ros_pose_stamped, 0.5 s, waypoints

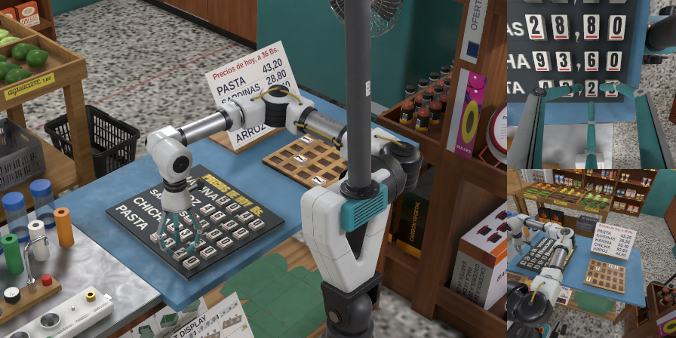R 444 204 48, 0 0 -100, -87 50 0, 38, tips 0 -26 200, 22 13 199, -22 12 199. Base. Camera -830 1106 1383, 60 -56 -57, -67 -74 1
pose: {position: {x: 0.4444, y: 0.2043, z: 0.0481}, orientation: {x: 0.502, y: -0.865, z: -0.001, w: 0.001}}
gripper: {position: 0.0382}
thumb: {thumb_x: 0.0000, thumb_y: -0.0257, thumb_z: 0.1997}
index: {index_x: 0.0222, index_y: 0.0125, index_z: 0.1993}
middle: {middle_x: -0.0220, middle_y: 0.0123, middle_z: 0.1994}
base: {forward: 0.0000, left: 0.0000, turn_left: 0.000}

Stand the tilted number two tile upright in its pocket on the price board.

pose: {position: {x: 0.4356, y: 0.2134, z: 0.1447}, orientation: {x: 0.502, y: -0.865, z: -0.001, w: 0.001}}
gripper: {position: 0.0380}
thumb: {thumb_x: 0.0000, thumb_y: -0.0258, thumb_z: 0.1996}
index: {index_x: 0.0221, index_y: 0.0126, index_z: 0.1997}
middle: {middle_x: -0.0226, middle_y: 0.0122, middle_z: 0.1994}
base: {forward: 0.0000, left: 0.0006, turn_left: 0.000}
